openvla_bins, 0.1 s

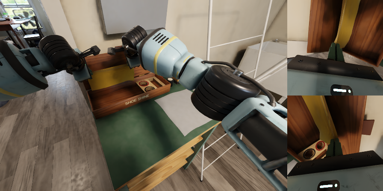R -77 -171 595, -23 11 97, -35 -94 2, 3. L -251 -107 523, -9 5 99, 35 93 -2, 2. Base. Head -4 40. Camera 443, 0 -76 -64

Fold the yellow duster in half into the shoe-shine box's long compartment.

128 128 128 128 128 128 12 128 128 128 128 128 128 0 128 128 128 128 128
